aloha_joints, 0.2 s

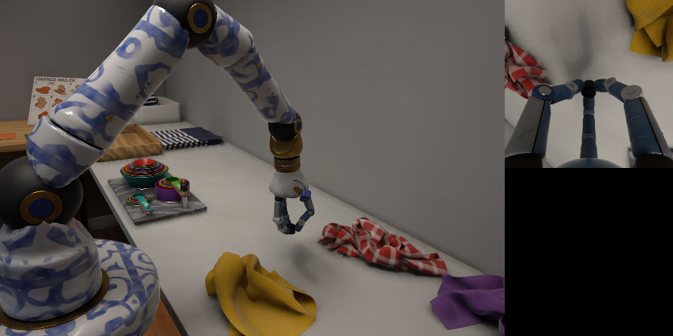R joints -1 36 9 99 -15 40 -118, 566 51 91, 11 -6 -99, -72 68 -13, 15, tips 0 -16 146, 14 8 146, -13 8 146. Torso joints 578. Base. Camera 66 -555 503, 50 80 -33, 85 -52 4
[-0.014, 0.627, 0.164, 1.728, -0.268, 0.705, -2.053, 0.11, 0.000, -0.016, 0.146, 0.014, 0.008, 0.146, -0.013, 0.008, 0.146, 0.578, 0.000, 0.000, 0.000]

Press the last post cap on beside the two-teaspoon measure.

[-0.084, 0.574, 0.205, 1.833, -0.290, 0.666, -2.032, 0.00, 0.000, 0.005, 0.134, -0.010, -0.006, 0.129, 0.013, -0.008, 0.127, 0.578, 0.000, 0.000, 0.000]
